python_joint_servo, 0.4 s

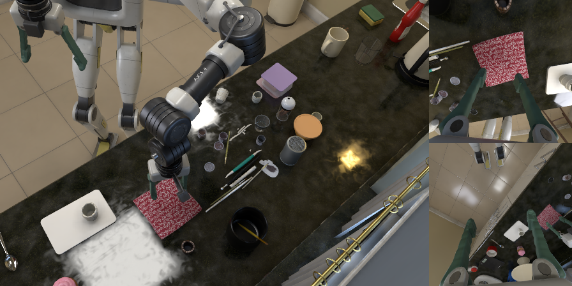R joints 164 -3 -106 97 -63 46 -165, 430 43 333, 0 0 -100, 0 100 0, 124. L joints -55 143 70 78 -78 11 -28, 633 361 83, 0 0 -100, 36 -93 0, 69. Torso joints 484. Camera 1053 414 1065, -52 6 -85, -8 99 12
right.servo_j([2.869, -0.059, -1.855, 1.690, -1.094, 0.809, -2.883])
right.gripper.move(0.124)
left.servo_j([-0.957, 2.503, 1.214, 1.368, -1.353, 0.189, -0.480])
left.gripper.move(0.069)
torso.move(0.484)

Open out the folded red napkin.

right.servo_j([2.866, -0.059, -1.857, 1.691, -1.092, 0.807, -2.882])
left.servo_j([-0.989, 2.475, 1.260, 1.404, -1.373, 0.153, 0.263])
left.gripper.move(0.061)
torso.move(0.485)
